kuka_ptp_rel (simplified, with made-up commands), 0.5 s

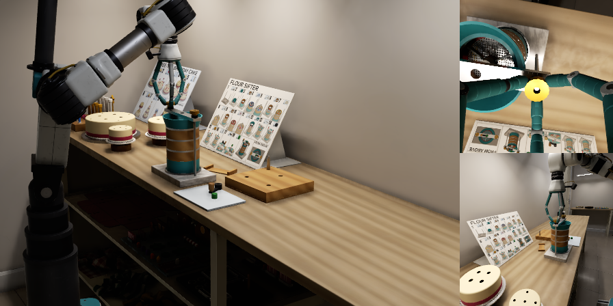R joints 132 -7 -93 93 124 -82 10, 434 238 247, 1 0 -100, 8 100 0, 24, tips 0 -18 199, 16 9 199, -16 10 199. Torso joints 250. Base. Camera 4 -1943 674, 27 93 -26, 96 -28 0

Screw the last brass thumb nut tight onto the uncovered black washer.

PTP_REL {A1 9.17, A2 -2.51, A3 -8.17, A4 -1.24, A5 10.29, A6 7.21, A7 50.14}
GRIP(9.4)
SET_middle({middle_x 1.2, middle_y -0.7, middle_z -0.1})
